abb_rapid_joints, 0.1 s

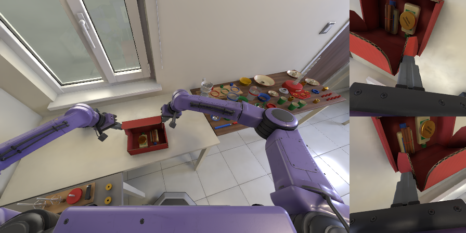R joints 84 23 88 93 -77 -69 80, 524 58 193, 17 43 -88, -19 90 40, 0. L joints 78 86 93 122 -73 -65 68, 473 292 193, 33 -32 -88, -20 89 -40, 0. Torso joints 813. Base. Head 0 52. Camera 122 -1 723, 62 0 -78, 0 -100 0
T_ROB_R: MoveAbsJ [84.3,23.2,88.5,92.6,-77.2,-69.0,80.2], vmax, fine, tool0;
T_ROB_R: g_MoveTo 0.0;
T_ROB_L: MoveAbsJ [78.3,85.6,93.0,121.6,-73.1,-65.3,68.1], vmax, fine, tool0;
T_ROB_L: g_MoveTo 0.0;
Set_torso [812.7];
Set_base [0.0,0.0,0.0];
Set_head [-0.1,51.6];

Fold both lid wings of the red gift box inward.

T_ROB_R: MoveAbsJ [81.1,25.9,86.2,99.3,-83.2,-66.1,83.9], vmax, fine, tool0;
T_ROB_L: MoveAbsJ [74.8,88.8,89.5,127.1,-79.8,-59.0,68.6], vmax, fine, tool0;
Set_base [-0.1,0.0,0.0];
Set_head [0.0,51.6];
